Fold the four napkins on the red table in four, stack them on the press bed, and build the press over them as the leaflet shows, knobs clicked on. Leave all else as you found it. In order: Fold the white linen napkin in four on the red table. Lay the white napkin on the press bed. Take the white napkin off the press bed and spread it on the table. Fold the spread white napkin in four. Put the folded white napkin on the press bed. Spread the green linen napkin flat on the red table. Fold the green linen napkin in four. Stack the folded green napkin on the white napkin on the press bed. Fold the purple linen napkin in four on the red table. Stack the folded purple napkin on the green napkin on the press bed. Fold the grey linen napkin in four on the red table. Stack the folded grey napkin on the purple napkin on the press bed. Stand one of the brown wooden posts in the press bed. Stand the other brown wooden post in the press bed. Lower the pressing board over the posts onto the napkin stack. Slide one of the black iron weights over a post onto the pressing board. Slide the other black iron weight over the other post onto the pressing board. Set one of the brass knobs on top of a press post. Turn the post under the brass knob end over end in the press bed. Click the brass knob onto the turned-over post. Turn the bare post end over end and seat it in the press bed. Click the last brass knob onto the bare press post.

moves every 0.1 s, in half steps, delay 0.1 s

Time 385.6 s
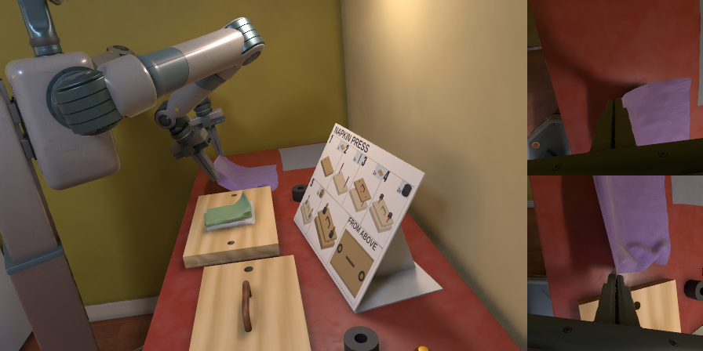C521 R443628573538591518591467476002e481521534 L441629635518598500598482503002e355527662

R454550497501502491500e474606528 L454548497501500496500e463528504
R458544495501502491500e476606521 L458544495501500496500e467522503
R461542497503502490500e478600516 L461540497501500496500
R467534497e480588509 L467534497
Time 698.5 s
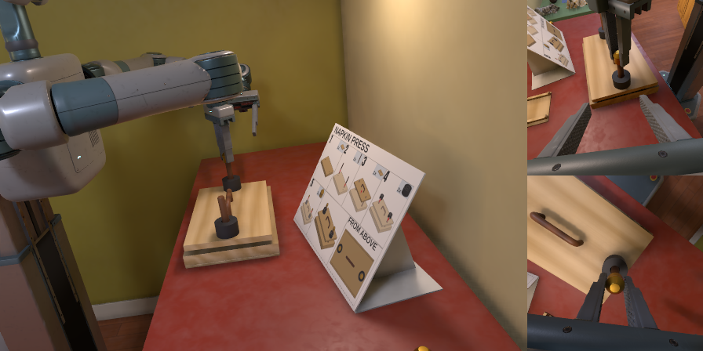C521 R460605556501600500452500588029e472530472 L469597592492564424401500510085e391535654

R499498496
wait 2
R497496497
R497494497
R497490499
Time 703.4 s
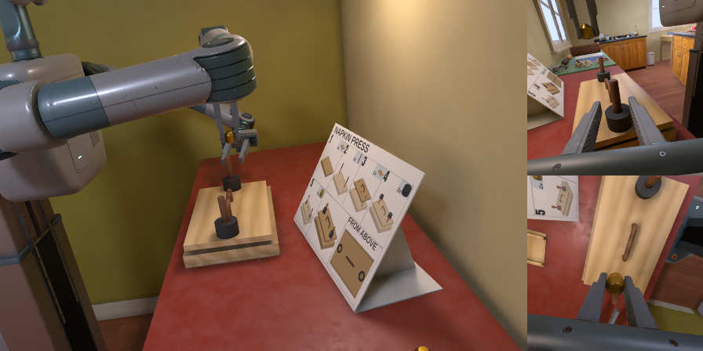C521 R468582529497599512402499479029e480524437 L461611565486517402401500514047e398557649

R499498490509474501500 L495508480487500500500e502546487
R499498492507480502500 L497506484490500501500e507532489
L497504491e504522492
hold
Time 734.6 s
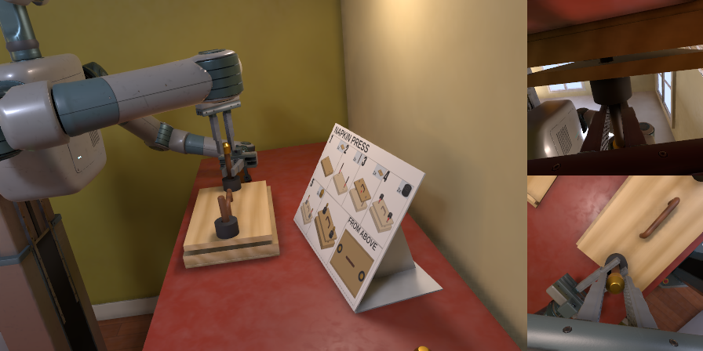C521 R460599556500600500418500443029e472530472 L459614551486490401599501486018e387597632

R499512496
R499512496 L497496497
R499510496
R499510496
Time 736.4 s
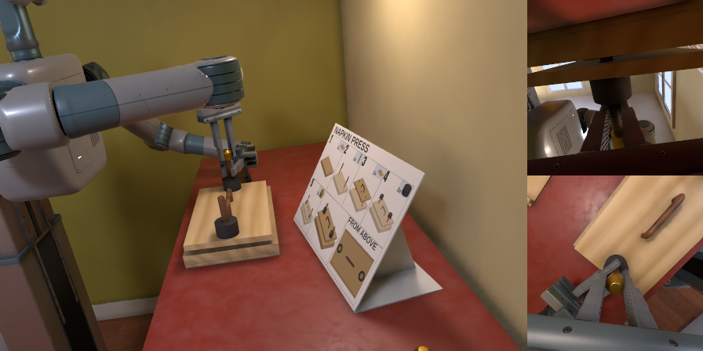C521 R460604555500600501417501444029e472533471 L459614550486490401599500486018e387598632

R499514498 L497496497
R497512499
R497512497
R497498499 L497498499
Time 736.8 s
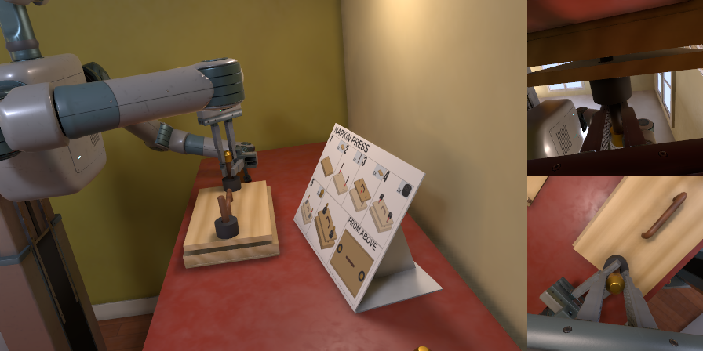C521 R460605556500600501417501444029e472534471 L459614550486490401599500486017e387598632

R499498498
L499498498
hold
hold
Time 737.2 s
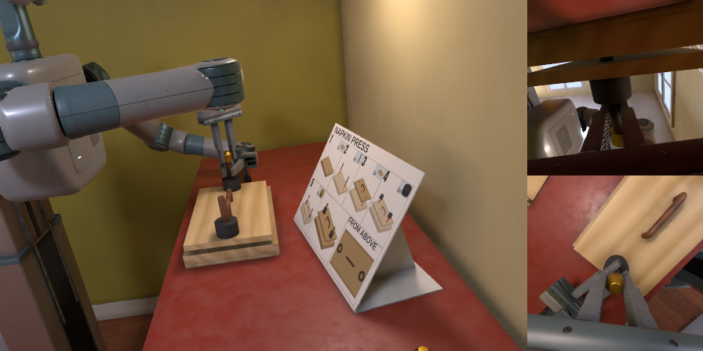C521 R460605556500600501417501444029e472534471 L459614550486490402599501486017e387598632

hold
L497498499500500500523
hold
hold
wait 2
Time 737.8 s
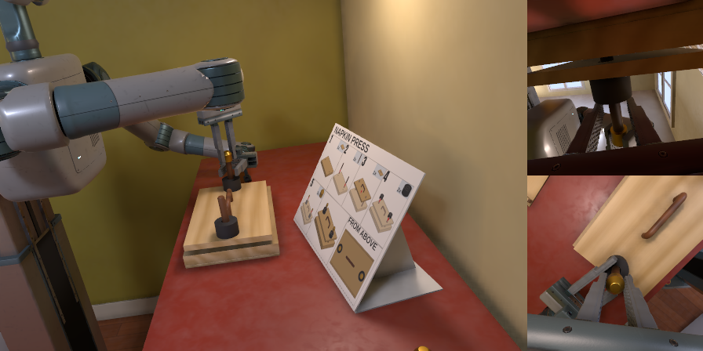C521 R460605556500600501417501444029e472534471 L459614551486489402599501486040e387598632

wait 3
R497500497
R497506497
R497510497
R499516498
R499522498
R499526498
R499528498
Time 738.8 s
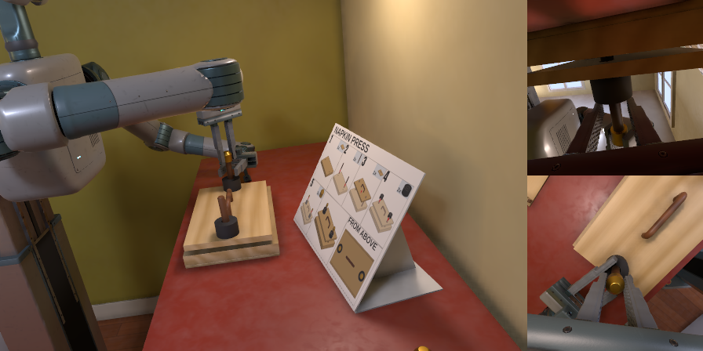C521 R460605556501600501417501444029e472534471 L458614550486489402599501486040e387598632

hold
R499528498
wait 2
R499530496
hold
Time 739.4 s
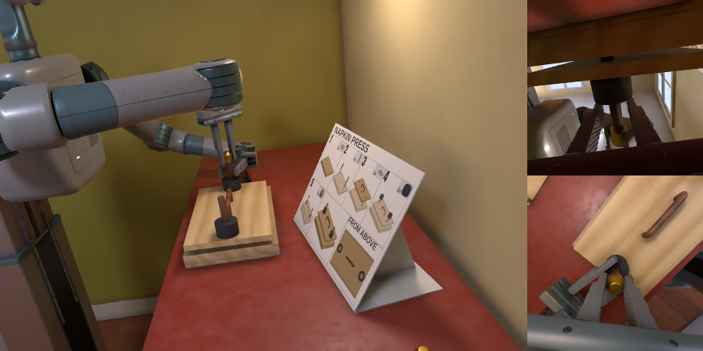C521 R460605556500600501417501444029e472534471 L458614550486489402599501486040e388598632

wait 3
R501528496
hold
R501530496
hold
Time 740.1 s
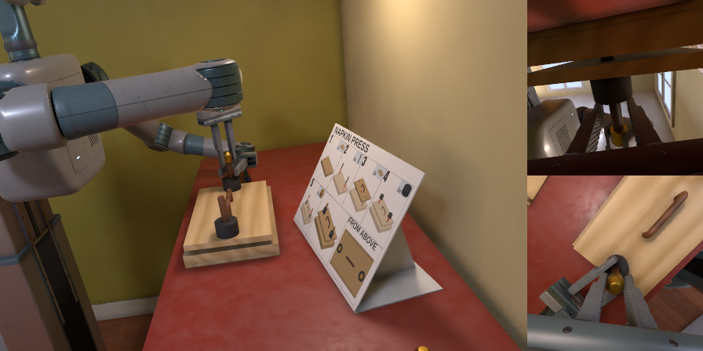C521 R460605556500600501417501444029e472534471 L458614550486489402599501486040e388598632

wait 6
R499508498
R499516496
R499514496
R499510496
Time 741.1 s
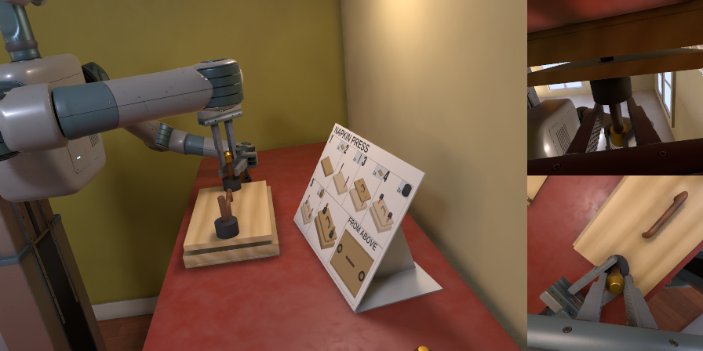C521 R460605556500600501417501444029e472534471 L459614551486489402599501486040e387598632

R499504496
R499500496
hold
hold
hold
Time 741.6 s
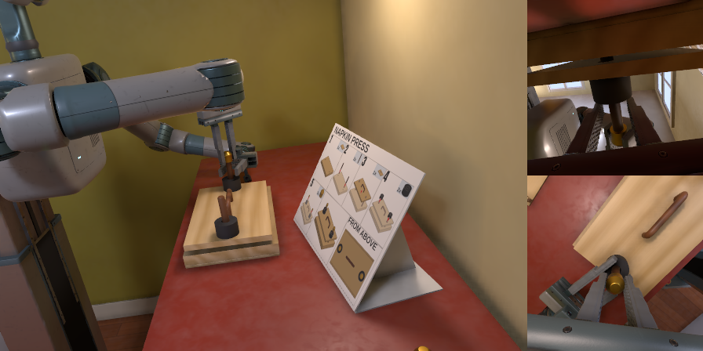C521 R460605556500600501417501444029e472534471 L459614551486489402599501486040e387598632

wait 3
R499498496
R499496496
hold
R497494499
R497492499499500498500
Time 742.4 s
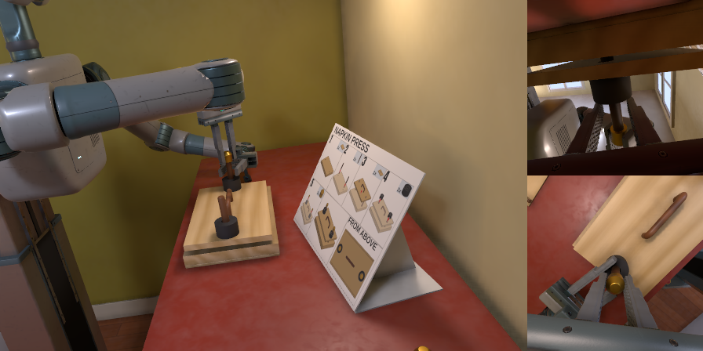C521 R460605555500600501417501444029e473534471 L459614551486489402599501486040e387598632

hold
R497492499
hold
R499496496
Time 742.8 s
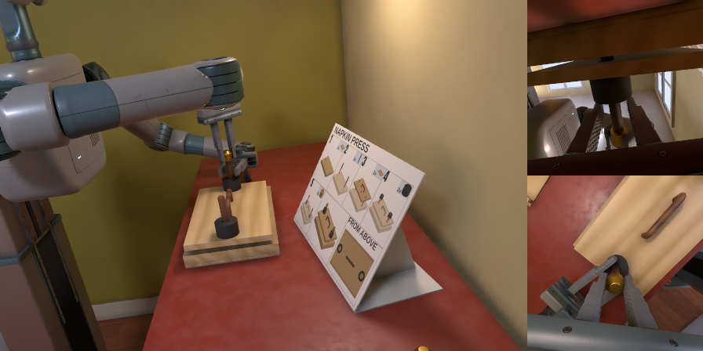C521 R460604556501600501417501444029e472533471 L459614551486489402599501486040e387598632

hold
hold
hold
hold
R499496498
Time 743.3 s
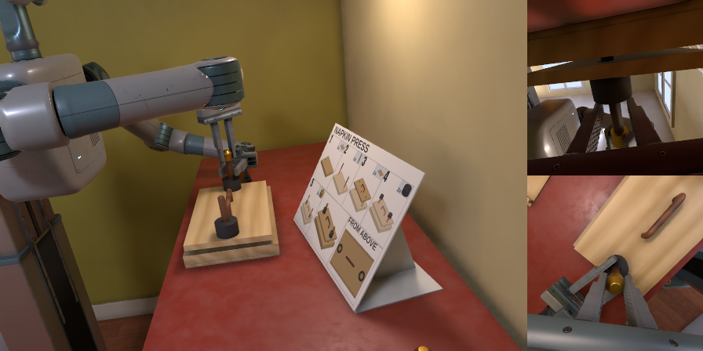C521 R460604555500600501417501444029e473533471 L459614551486489402599501486040e387598632

R499494498
R497490499
R497488499
R497486497
R499486496
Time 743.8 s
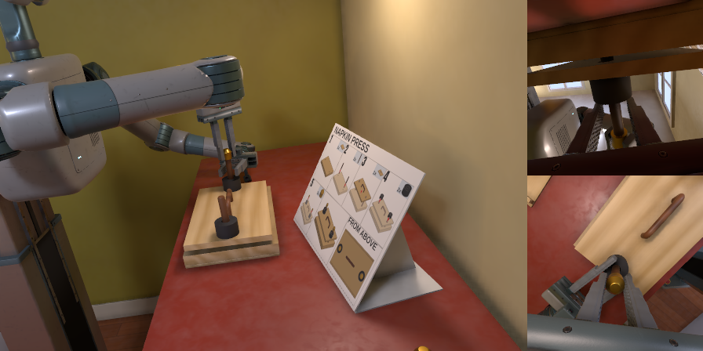C521 R460603556501600501417501444029e472532471 L459614551486489402599501486040e387598632

R499486496
R499488498
R499490498
R497492499
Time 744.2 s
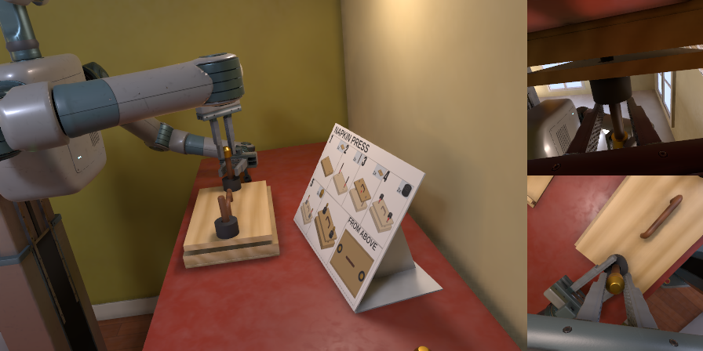C521 R460601555500600501417501444029e472531471 L459614551486489402599501486040e387598632

hold
hold
hold
hold
L499498496500500500497
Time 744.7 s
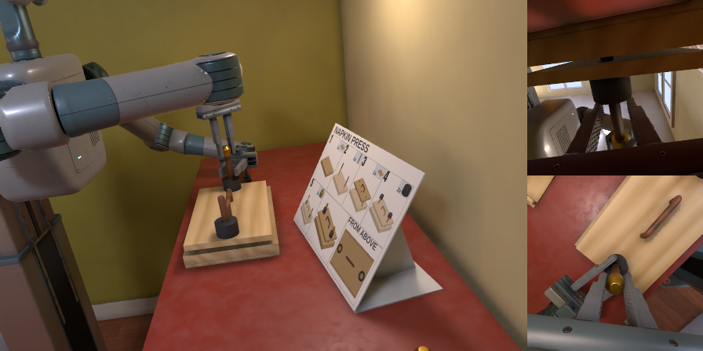C521 R460600556501600501417501444029e472531471 L459614551486489402599501486040e387598632

L499498496500500500496
hold
L497498499502500499497
hold
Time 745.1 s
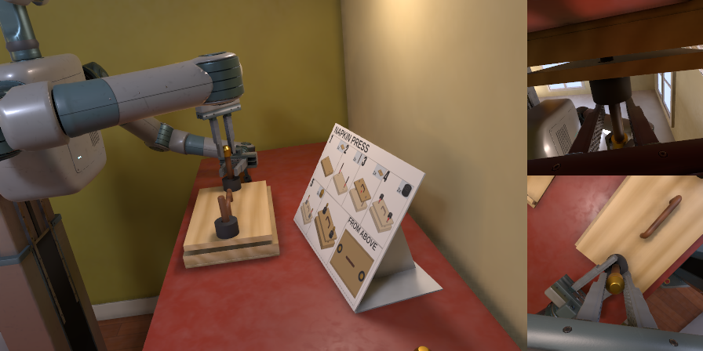C521 R460600556501600501417501444029e472531471 L459614550486489402599501486033e387598632

L497498499500500500497
hold
L497498499500500500497
hold
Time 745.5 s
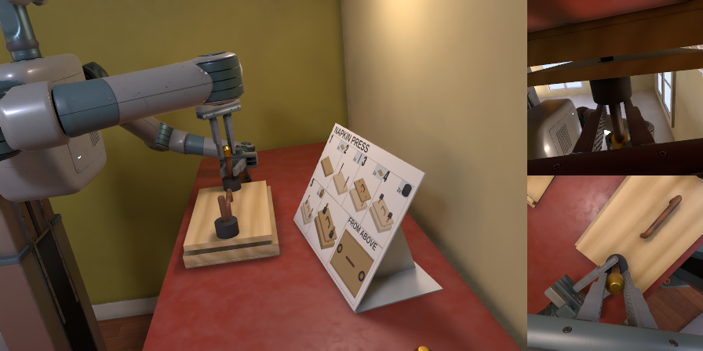C521 R460600556501600501417501444029e472531471 L459614550486489402599501486027e387598632

L497498499500500500497
hold
L499498496499500498497
hold
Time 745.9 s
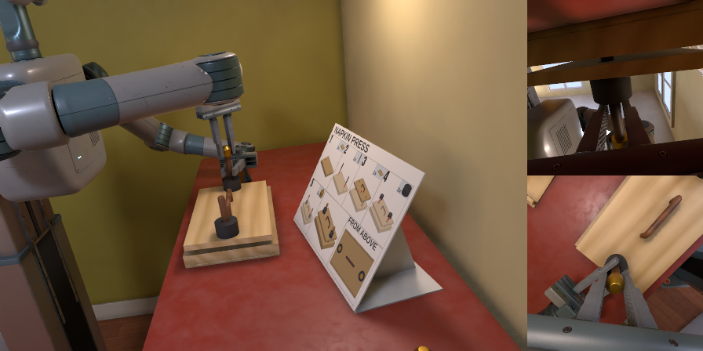C521 R460600556501600501417501444029e472531471 L459614551486489402599501486021e387598632

L499498496502500499497
hold
L497498499500500500497
hold
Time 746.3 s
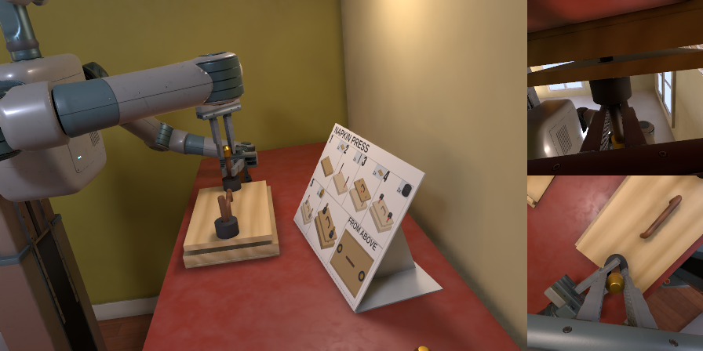C521 R460600556501600501417501444029e472531471 L459614550486490402599501486017e387598632

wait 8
R499496496 L497500499
R499494496
L497502499
R499492496
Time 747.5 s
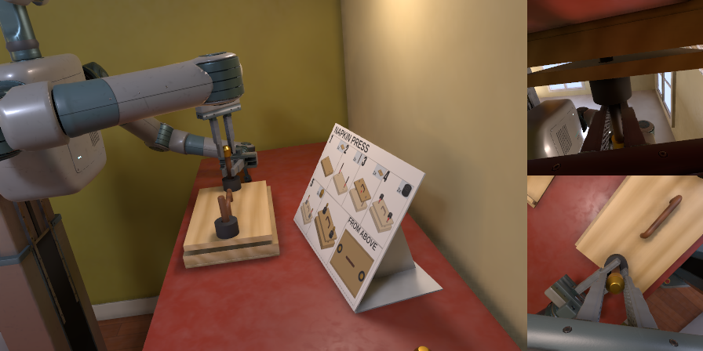C521 R460601556501600501417501444029e472531471 L459614550486489402599500486017e387598632

L497504499
hold
hold
L497504499502500499496
L497504499502500499509
hold
L497502499
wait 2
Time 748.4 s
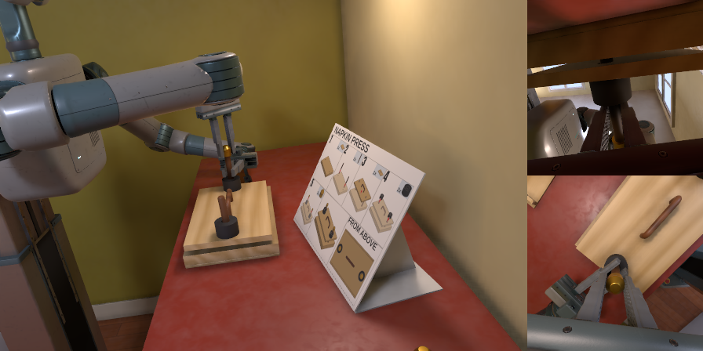C521 R460600555501600501417501444029e472531471 L459614550486489402599500486017e387598632

L497500499500500500532
R497494499 L497498499
L497492499
hold
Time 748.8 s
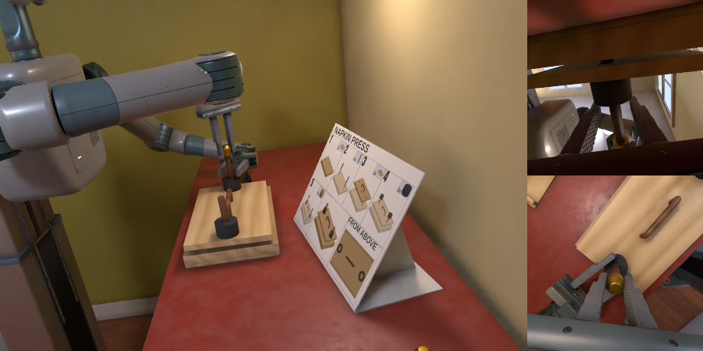C521 R460600556501600501417501444029e472530471 L459614551486489402599500486049e387598632

hold
L499496496
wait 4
R499500496
R499502496
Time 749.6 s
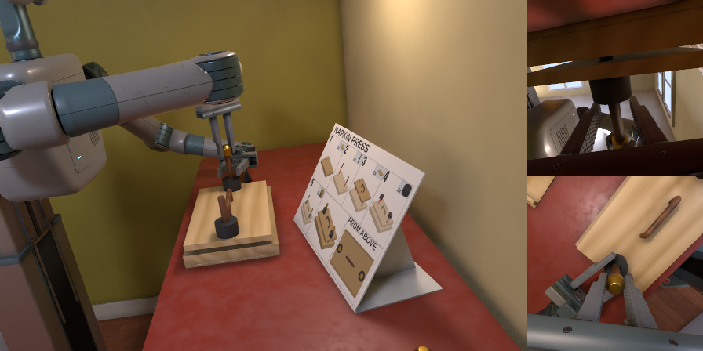C521 R460600556501600501417501444029e472530471 L459614550486489402599500486049e387598632

R499504498
R497506499
R497508499
R497508499
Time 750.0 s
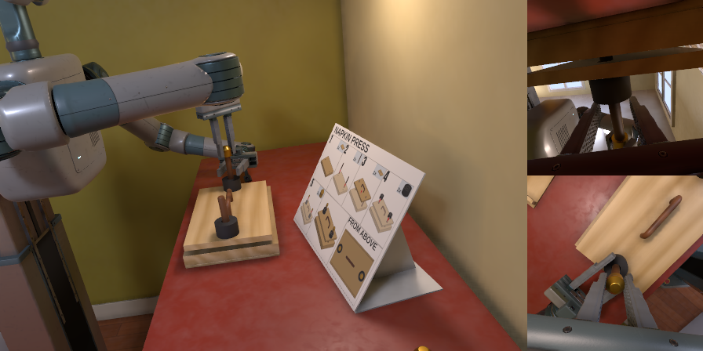C521 R460601556501600501417501444029e472531471 L459614550486489402599500486049e387598632

R499508496
R499508496
R499508496
R497508499500500500500
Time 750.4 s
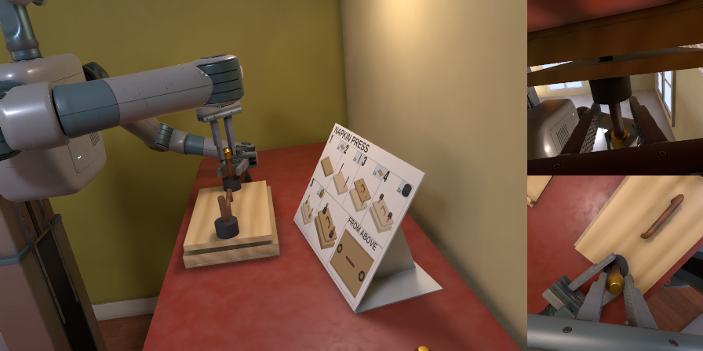C521 R460603555501600501417501444029e472532471 L459613550486489402599500486049e387598632

R497508499
R497508499
R497508497
R497508497
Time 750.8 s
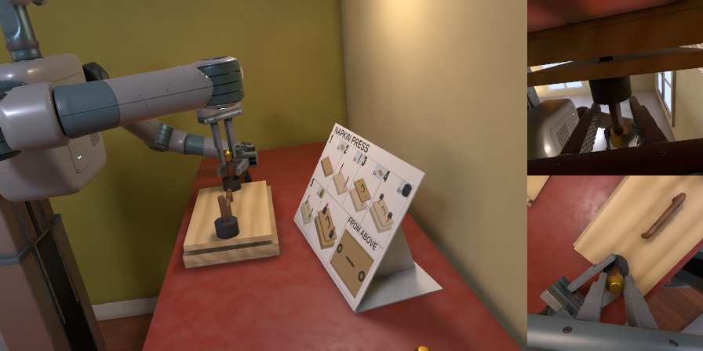C521 R460604556500600500417501444029e472533471 L459614550486489402599500486049e387598632

R499508496
R499508498
hold
R499498498
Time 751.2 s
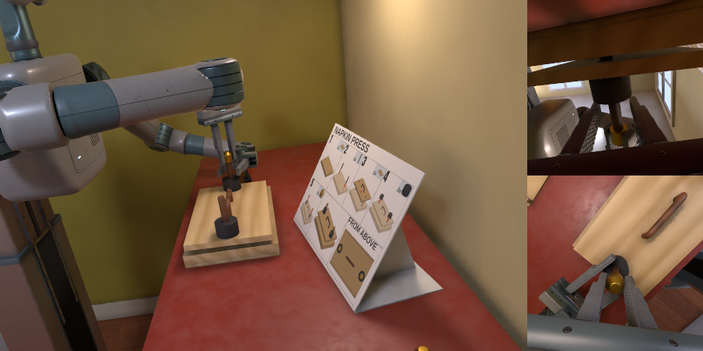C521 R460605556501600501417501444029e472534471 L459613550486489402599500486049e387598632

hold
hold
hold
R497498497
hold
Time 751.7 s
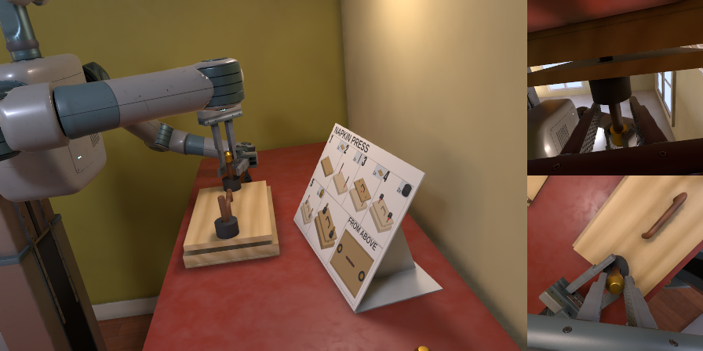C521 R460605556500600501417501444029e472534471 L459614550486489402599500486049e387598632

R497498499500500500526
hold
hold
hold
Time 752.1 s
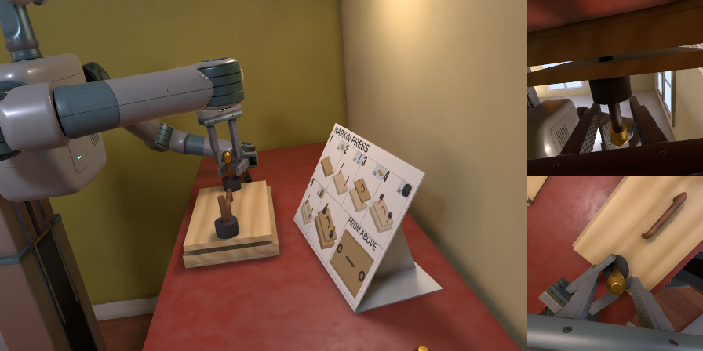C521 R460605556500600500417500444055e472534471 L459613550486489402599500486049e387598632

R497498497
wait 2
R499494496
R499474496
R501450496
R500432494
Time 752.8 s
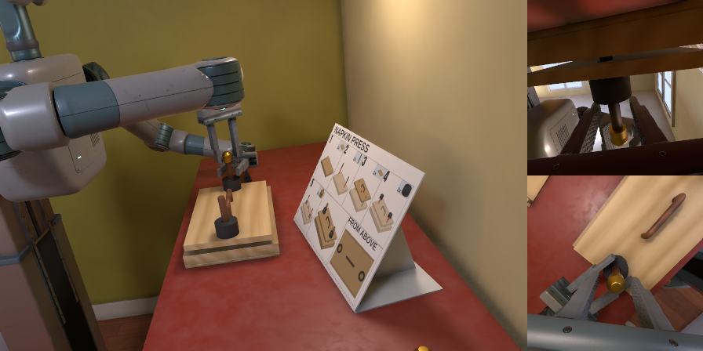C521 R460602555500600500417500444055e472532471 L459614550486489402599500486049e387598632

R498428494500502500500
R498446494
hold
hold
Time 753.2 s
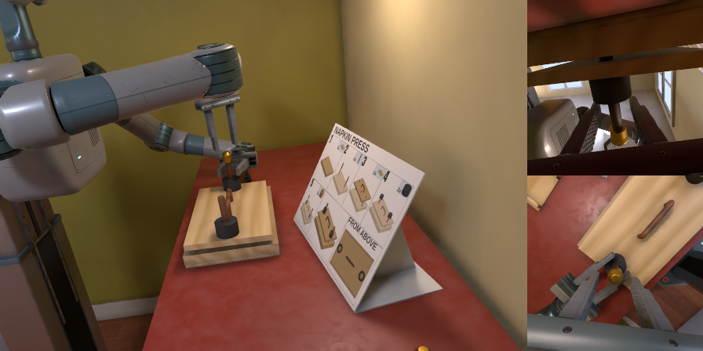C521 R460593555500600501417501444055e473526470 L459613550486489402599500486049e387598632

hold
hold
R493492481503502503500
R491486461508506506500
R488480434515512507500
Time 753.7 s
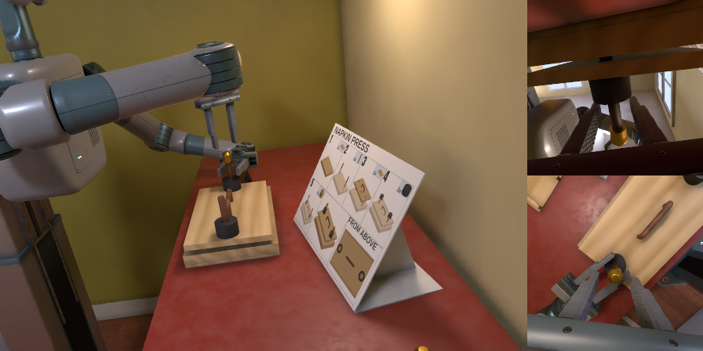C521 R460592554499600501417500445055e474526467 L459614551486489402599500486049e387598632

R487476413520514510500
R486474403523516511500
R485474401523518511500
R486478403523518511500
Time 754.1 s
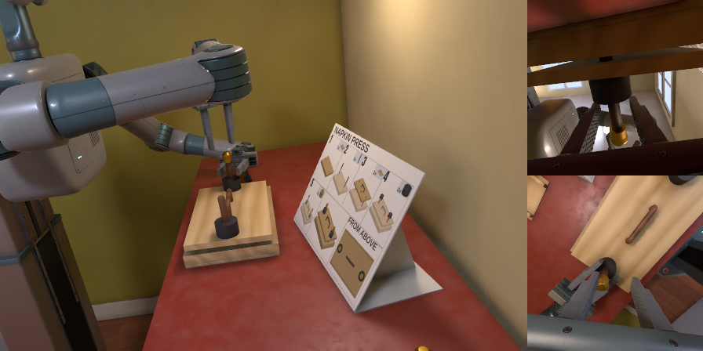C521 R458589540495599513412502452055e480528446 L459613550486489402599500486049e387598632

R488480403524518513500
R490484404524518513500
R492486403524518513500
R495490405521518512500
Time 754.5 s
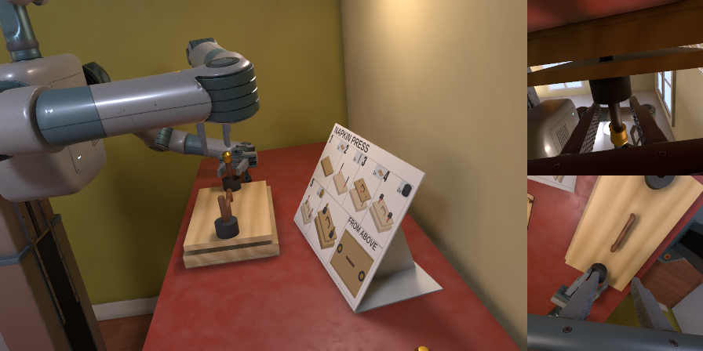C521 R457586525491596527408502462055e481534421 L459613550486489402599500486049e387598632

R497490406523518511500
R500494407525518510500
R501496404530516509500
R506500401532516508500
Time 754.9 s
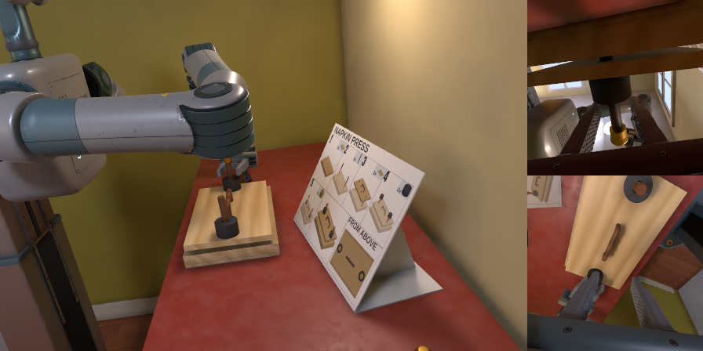C521 R457584510489590541404501472055e476542396 L459613550486489402599500486049e387598632

R508502394536516507500
R511506390536518507500
R513510390536518507500
R514512394535518505500e360544339
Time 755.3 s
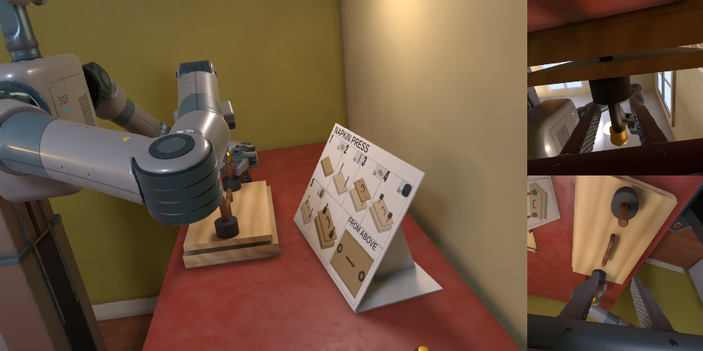C521 R458585492490579560402502482055e459553366 L459613550486489402599500486049e387598632

R514514400535518505500
R514516413537518504500
R513518426537518504500
R511518445537518504500
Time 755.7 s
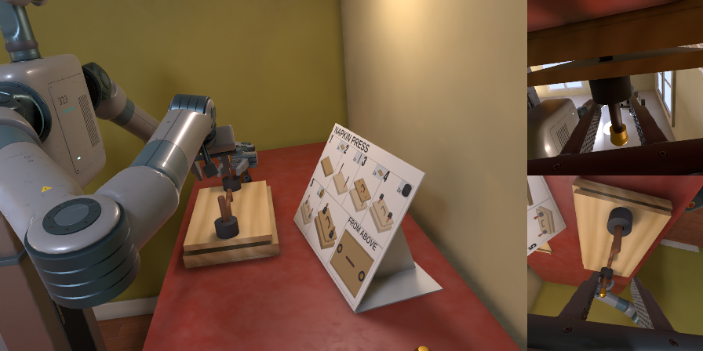C521 R461588476495565576400502492055e435559344 L459613550486489402599500486049e387598632

R509520465537516504500
R505520484539512503500
R502524495541506503500
R501526502540504501500
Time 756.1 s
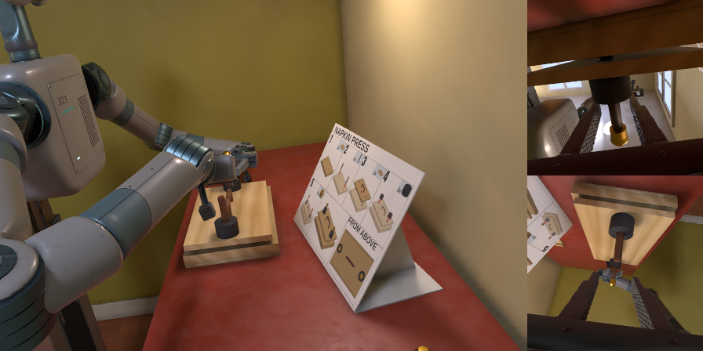C521 R462591471500547588400500500055e420564337 L459613550486489402599500486049e387598632

R501528504540502499500
R499532504542502498500
R500536506542500498500
R500540506542500498500
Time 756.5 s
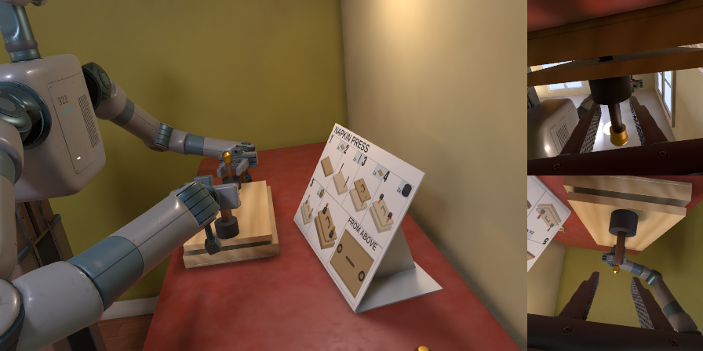C521 R463596471501525597400500501055e411577338 L459613550486489402599500486049e387598632

R498540507542500498500
R498540507540502499500
R498538507537502498500
R498532505529502498500e463576547
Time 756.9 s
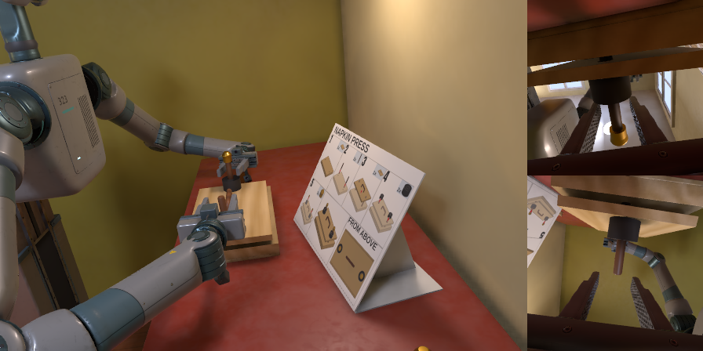C521 R463603472501502600400500501055e402595346 L459613550486489402599500486049e387598632

R498526505523502499500e473556539
hold
hold
R498500501502500499500
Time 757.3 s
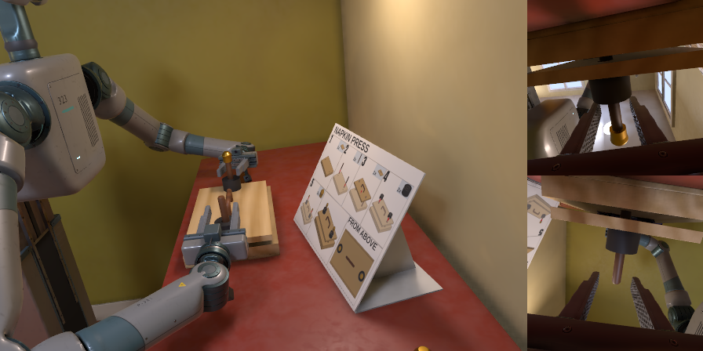C521 R463607473502490599400500502055e398602351 L459613550486489402599500486049e388598632

hold
R497500499
hold
hold
R498502507500500500497
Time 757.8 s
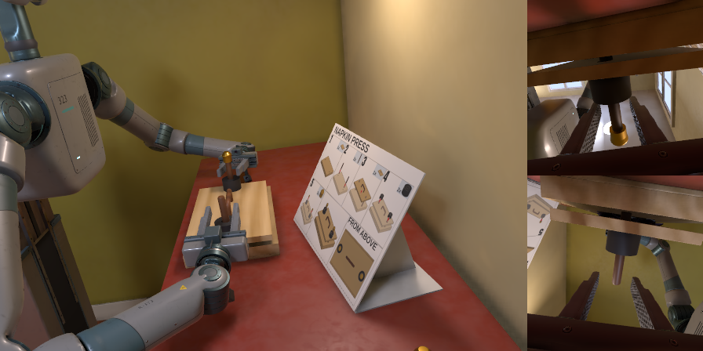C521 R463607473502489599400500502055e398602351 L459613550486489402599500486049e388598632

R497504516500500500491
R496508527
R497510535500500500495
R498512539
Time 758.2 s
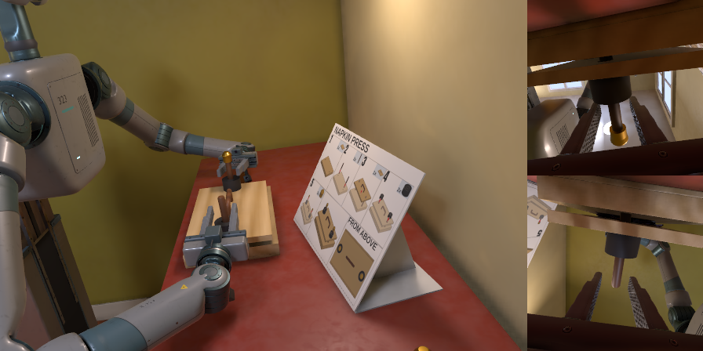C521 R462609476502489599400500502041e399604353 L459613550486489402599500486049e388598632

R498514539500500500496
R498514537
R497512533
R497510528
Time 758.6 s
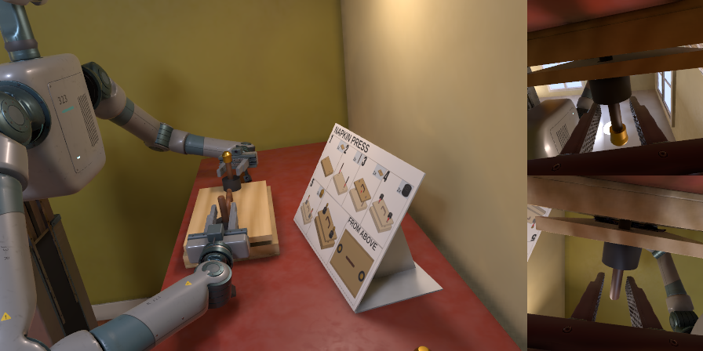C521 R463611483502489599400500502037e401608357 L459613550486489402599500486049e388598632

R496508520
R498504511
R498500505498500501497
hold
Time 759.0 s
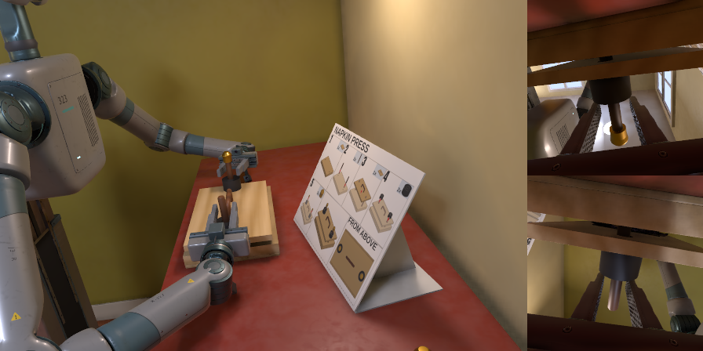C521 R462612486502489599400500502036e402609359 L459613550486489402599500486049e388598632

hold
hold
hold
hold
R499498498500500500466
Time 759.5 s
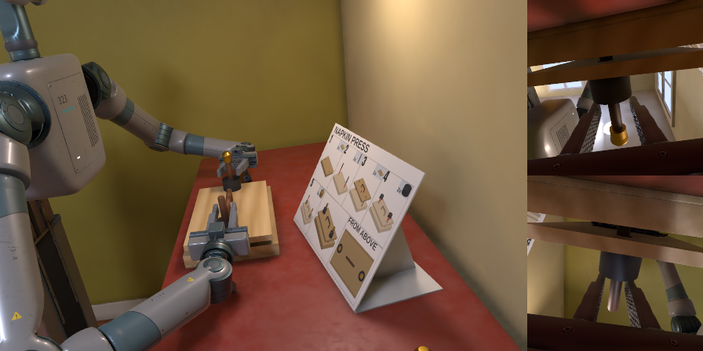C521 R462612486502490599400500502034e402609359 L459613550486489402599500486049e388598632

hold
hold
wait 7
L497496499
R497494499 L497494499
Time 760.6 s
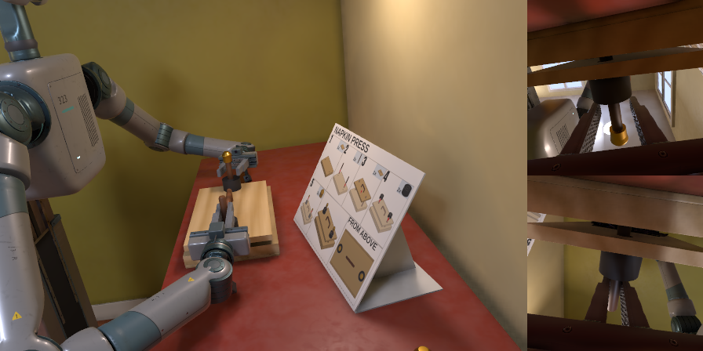C521 R462612486502490599400500502017e402609359 L459613550486489402599500486049e388598632

R497490499 L497490499
R497486499 L497488499
R497484499 L497486499
R497484499 L497486499
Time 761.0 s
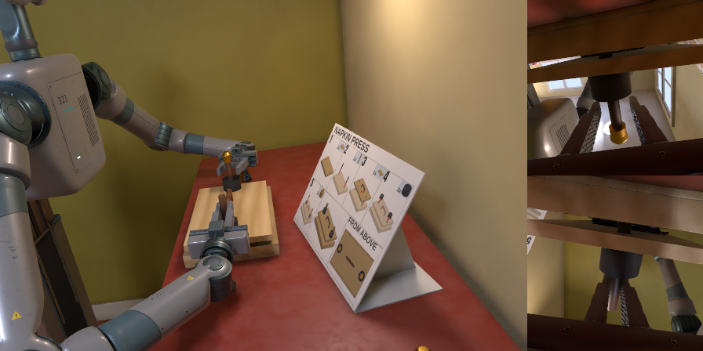C521 R462611486502490599400500502017e403608358 L459612550486489402599500486049e387597632

R497484499 L497486499
R497484499 L497486499
R497482499 L498486501
R497482499 L500484500
